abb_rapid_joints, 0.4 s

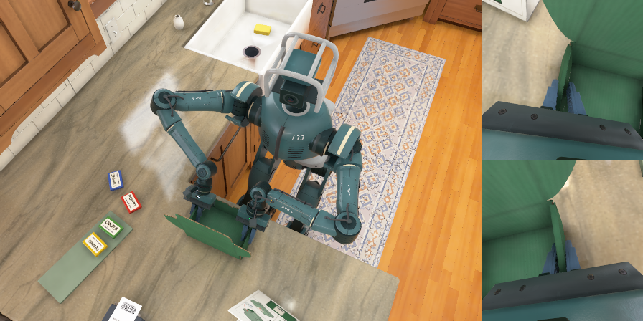R joints 116 43 -125 122 -125 57 -94, 504 -159 29, 63 7 -78, 11 -99 0, 12. L joints 92 26 -91 115 59 -92 95, 475 58 45, 54 5 -84, 11 -99 1, 18. Torso joints 346. Base. Camera 916 344 1402, -45 -30 -84, -53 85 -2
T_ROB_R: MoveAbsJ [116.3,43.2,-124.8,122.2,-124.7,56.6,-93.8], vmax, fine, tool0;
T_ROB_R: g_MoveTo 12.4;
T_ROB_L: MoveAbsJ [92.0,26.2,-90.6,115.1,58.8,-91.8,95.0], vmax, fine, tool0;
T_ROB_L: g_MoveTo 18.2;
Set_torso [346.1];
Set_base [0.0,0.0,0.0];

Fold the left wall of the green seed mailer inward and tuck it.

T_ROB_R: MoveAbsJ [115.2,43.3,-125.2,122.1,-127.1,56.1,-92.7], vmax, fine, tool0;
T_ROB_R: g_MoveTo 11.8;
T_ROB_L: MoveAbsJ [91.8,26.4,-90.8,114.7,59.0,-92.0,94.6], vmax, fine, tool0;
T_ROB_L: g_MoveTo 9.0;
Set_base [0.0,0.1,0.0];
